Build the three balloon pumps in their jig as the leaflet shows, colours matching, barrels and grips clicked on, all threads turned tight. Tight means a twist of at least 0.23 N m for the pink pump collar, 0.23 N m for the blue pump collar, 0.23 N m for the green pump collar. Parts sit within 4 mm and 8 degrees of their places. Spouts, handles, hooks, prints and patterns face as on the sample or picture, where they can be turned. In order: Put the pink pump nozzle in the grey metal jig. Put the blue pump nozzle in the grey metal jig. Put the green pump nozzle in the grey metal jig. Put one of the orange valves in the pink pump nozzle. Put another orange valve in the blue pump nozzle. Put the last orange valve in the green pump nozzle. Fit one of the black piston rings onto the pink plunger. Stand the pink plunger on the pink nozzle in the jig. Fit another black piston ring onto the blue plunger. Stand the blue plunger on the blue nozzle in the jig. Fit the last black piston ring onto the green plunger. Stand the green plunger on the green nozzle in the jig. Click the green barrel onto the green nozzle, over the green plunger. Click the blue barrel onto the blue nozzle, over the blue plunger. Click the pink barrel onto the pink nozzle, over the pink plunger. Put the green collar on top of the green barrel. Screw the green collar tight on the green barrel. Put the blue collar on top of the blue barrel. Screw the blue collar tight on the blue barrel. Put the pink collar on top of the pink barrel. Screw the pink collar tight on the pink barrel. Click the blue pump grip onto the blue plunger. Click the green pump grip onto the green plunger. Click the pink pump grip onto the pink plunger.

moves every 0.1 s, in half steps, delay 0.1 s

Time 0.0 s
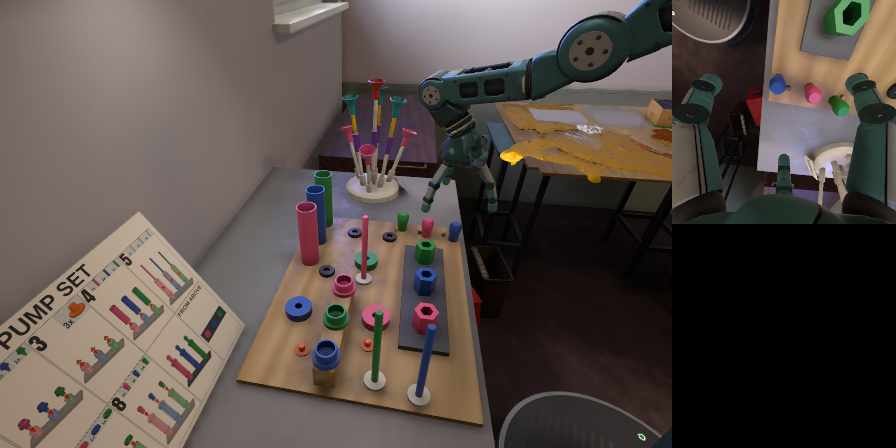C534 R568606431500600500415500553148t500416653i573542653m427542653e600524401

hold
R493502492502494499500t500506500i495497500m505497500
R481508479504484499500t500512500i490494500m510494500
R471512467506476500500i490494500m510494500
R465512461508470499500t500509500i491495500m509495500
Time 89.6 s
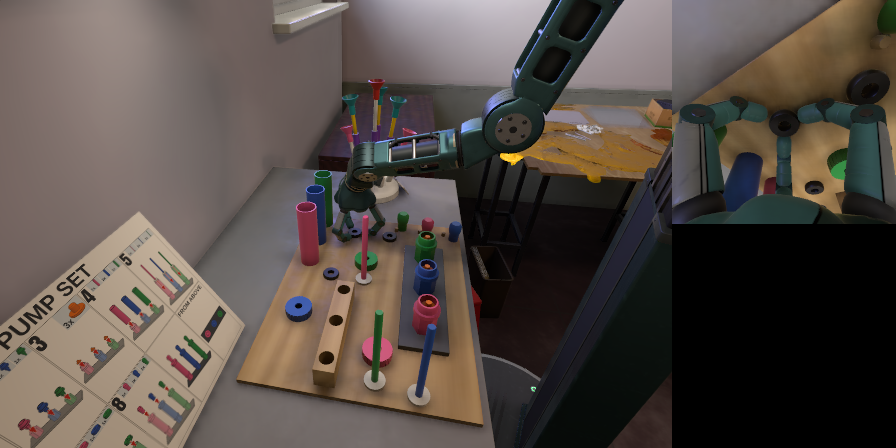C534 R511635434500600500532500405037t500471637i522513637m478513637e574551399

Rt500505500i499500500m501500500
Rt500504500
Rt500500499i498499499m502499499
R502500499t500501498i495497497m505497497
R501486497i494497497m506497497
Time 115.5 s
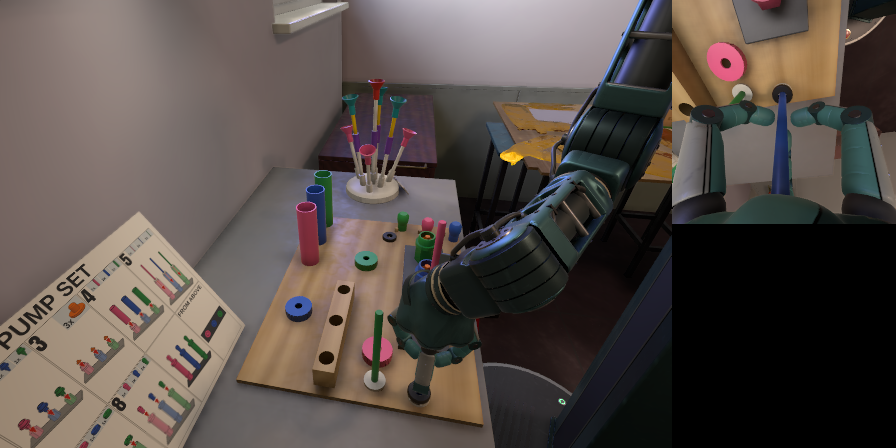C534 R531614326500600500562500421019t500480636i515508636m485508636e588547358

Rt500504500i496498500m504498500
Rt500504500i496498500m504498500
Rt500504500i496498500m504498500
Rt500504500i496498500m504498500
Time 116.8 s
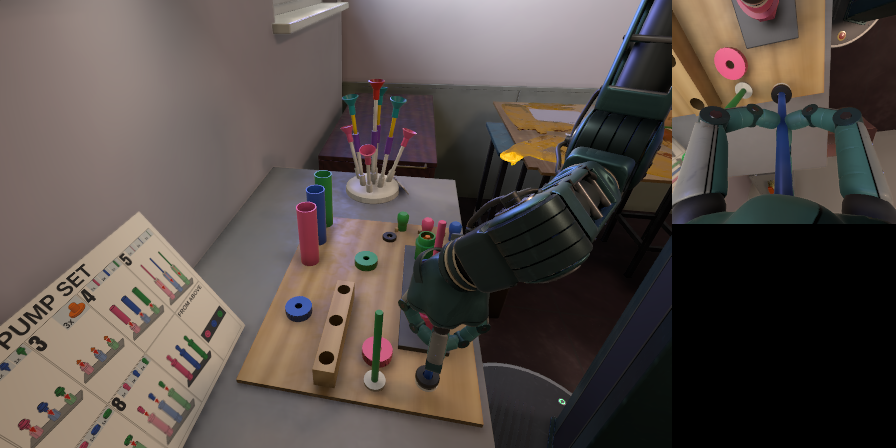C534 R535604327500600500562500421007t500486635i509505636m491505636e592549361

R585458530497492505500
R585466536492484509500
R580472546491476511500
R570476555493470513500
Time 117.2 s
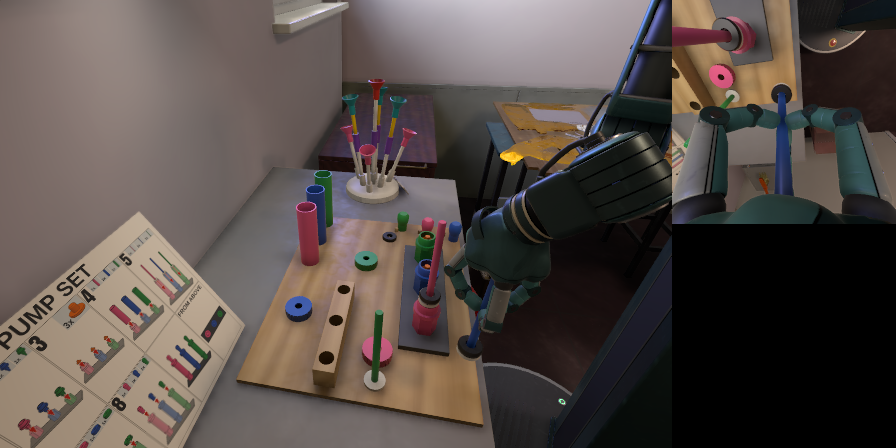C534 R552594333496600497566500425007t500486635i509505636m491505636e605553373

R556482570499466509500
R540484586504464505500
R513488588508466498500
R490492583512470490500
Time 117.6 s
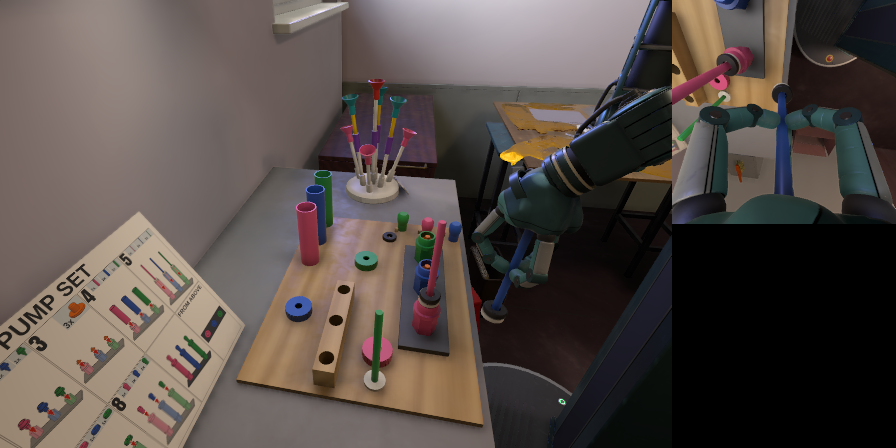C534 R564590349490599493583504444007t500486635i509505636m491505636e620553394

R476498569511474488500
R466500559509480489500
R452500566506488492500
R440500576
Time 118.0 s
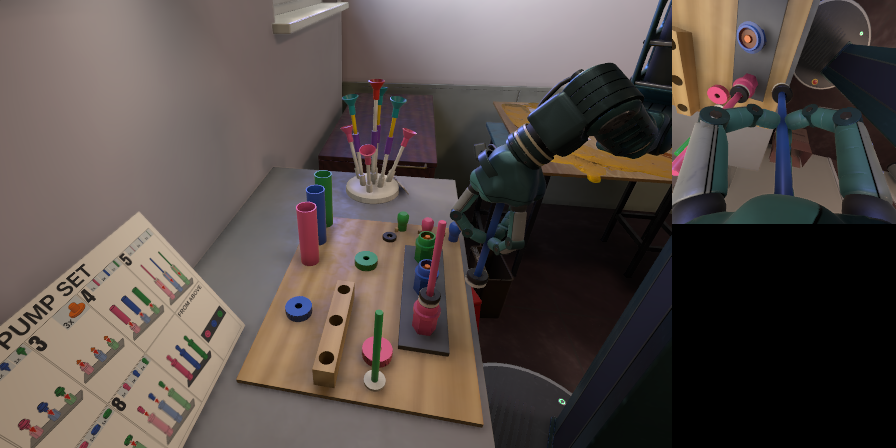C534 R559589364499600499592501461007t500486635i509505636m491505636e629552393

R439500572
R445502559
R463506537
R484510516
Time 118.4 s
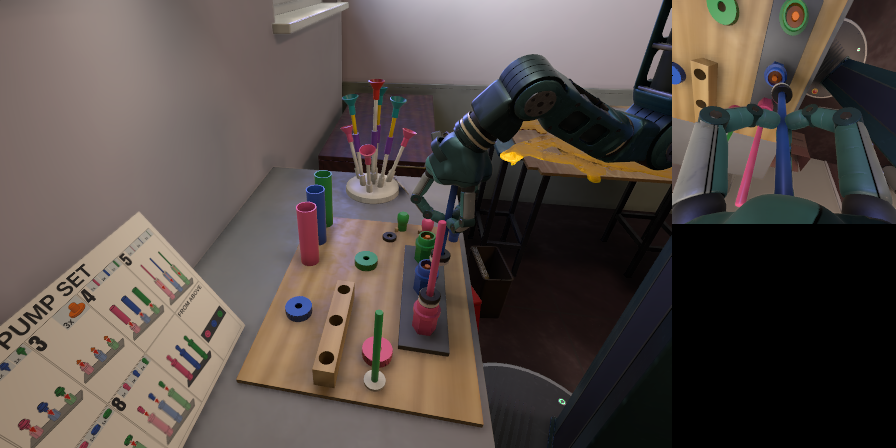C534 R547589379501600499593499463007t500486635i509505636m491505636e624553384

R497508505
R501504502
hold
hold
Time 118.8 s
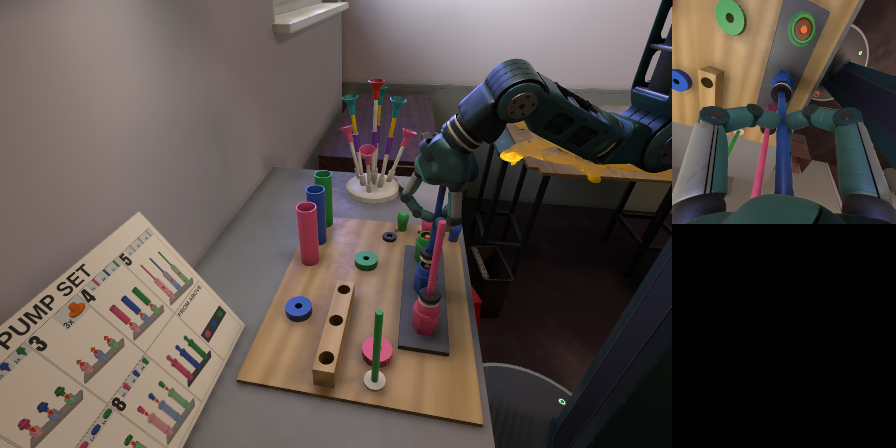C534 R544591381500600500593500463007t500486635i509505636m491505636e623553383

R498506501499500498500
R498510501499500496500
R498514501499500496500
R500516500
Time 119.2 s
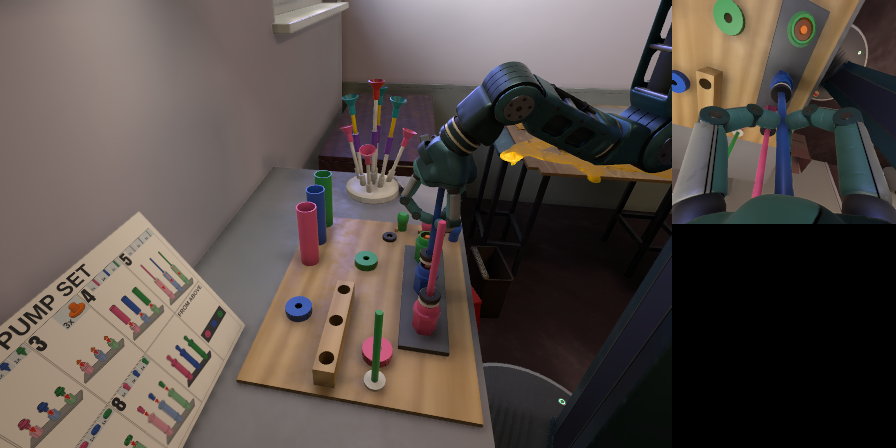C534 R544592381502600499593498463007t500486635i509505636m491505636e622553383

R500514500
R500510500
R500506500
R500504500
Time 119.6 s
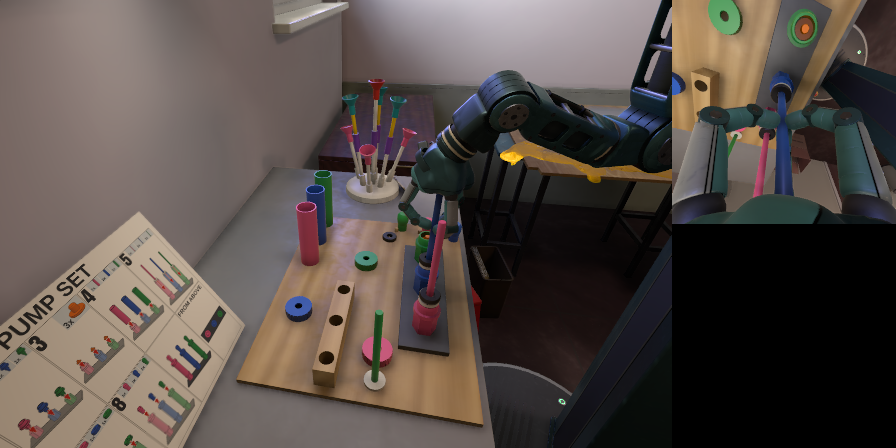C534 R544595381502600499593497463007t500486635i509505636m491505636e622553383

hold
hold
R500506500499500498500t500502499i496498498m504498498
Rt500500501i499500500m501500500
R502506499t500499500i501500500m499500500
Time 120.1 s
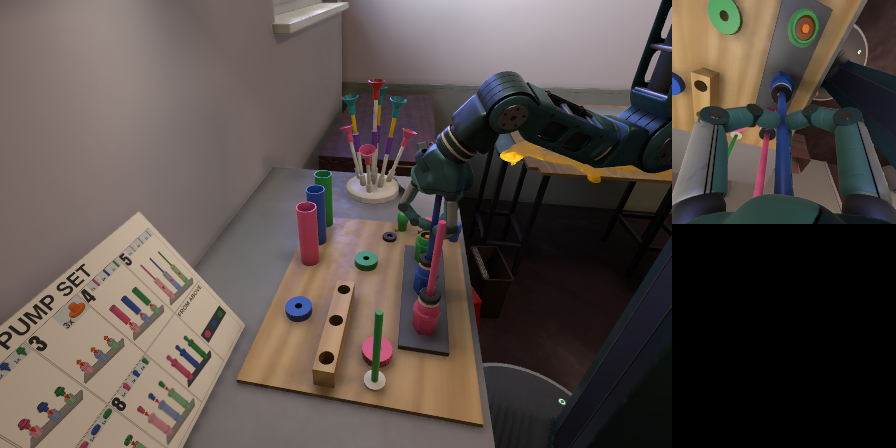C534 R544595381503600499593497463007t500486635i509505636m491505636e622553383

Rt500498500i502501500m498501500
Rt500497500i502501500m498501500
R500502500t500497500i503502500m497502500
R500484500t500491500i509505500m491505500
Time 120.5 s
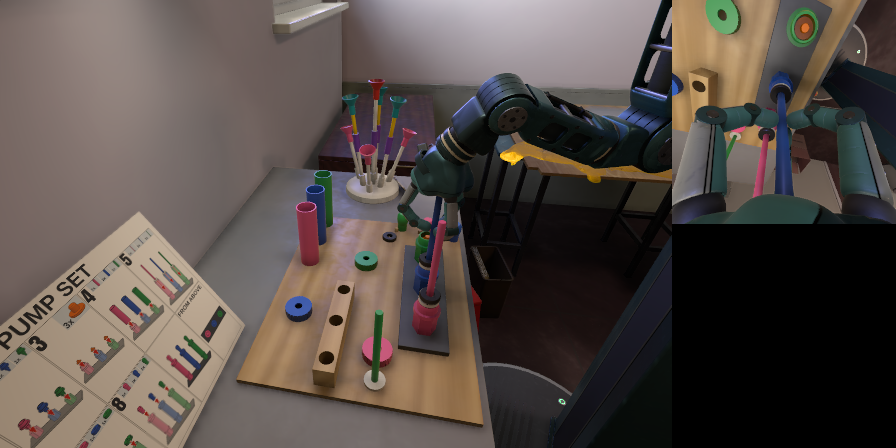C534 R544596381503600499593497463011t500483635i511506636m489506636e622553383

R500462500500502500500t500487501i513508501m487508501
R500436500500508500500t500484505i516509504m483510504
R500414500500514500500i513507504
R498408501500518500500t500494503
